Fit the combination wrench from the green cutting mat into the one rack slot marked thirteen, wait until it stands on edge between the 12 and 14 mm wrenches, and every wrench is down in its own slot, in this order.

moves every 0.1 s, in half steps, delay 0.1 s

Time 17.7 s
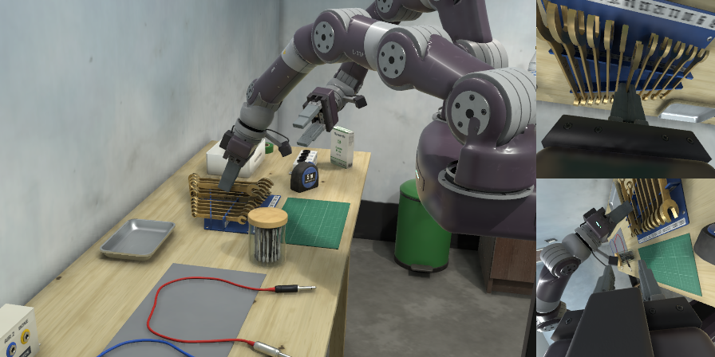C520 R516596594445541427522591535042e570520597 L473621574461592509477500403003e530531520

L501522496
L501518498
L501516498
L503514497
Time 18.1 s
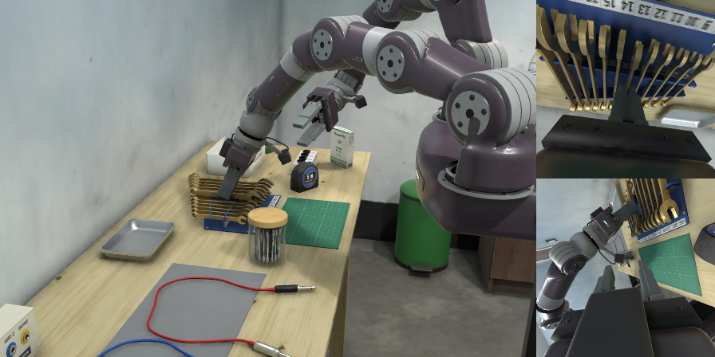C520 R516596594445541427522591535042e570520597 L473626573462592509477500403003e529534521

L501512498
L501512498
L501510498
L501506498
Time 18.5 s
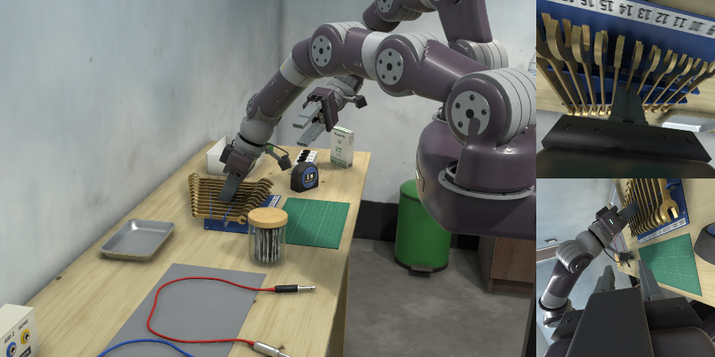C520 R516596594445541427522591535042e570520597 L473629573461592509477500403003e529536521

L501508498
R499498498
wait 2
L501504498
L501502498500500500515
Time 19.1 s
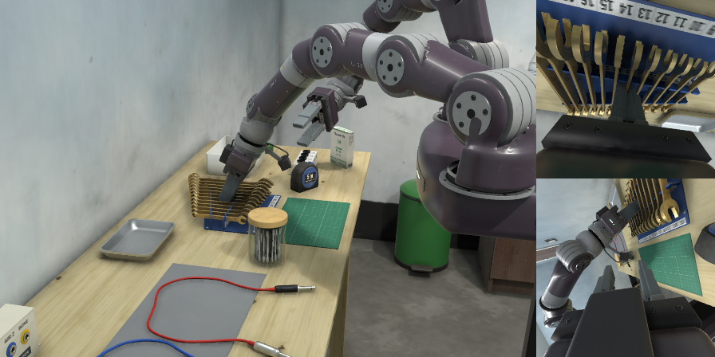C520 R516595594445541427522591535042e570520597 L473629573462592509477500403003e529537521

R501498498 L501502498500500500505
hold
hold
L503494497
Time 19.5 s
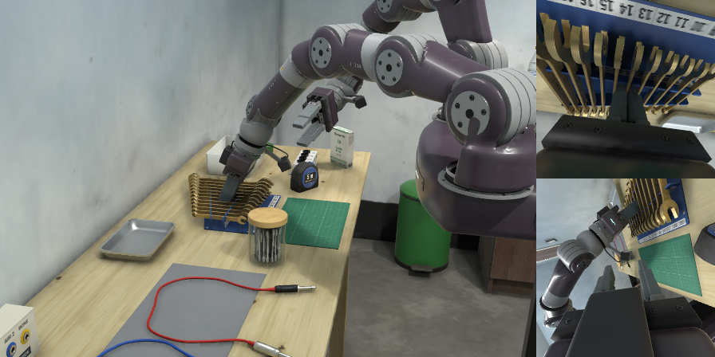C520 R516596594445541427522591535042e570520597 L473629573462592509477500403007e529537521

L505482497
L508470498
L512456497
L513446494
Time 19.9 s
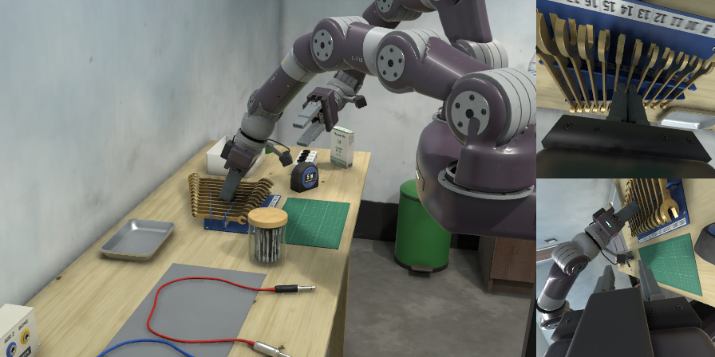C520 R516595594445541427522591535042e570520597 L474625573462592509477500403007e530534521

L517432493
L521426492500500500540
L523428492500500500540
L519440493499500498540
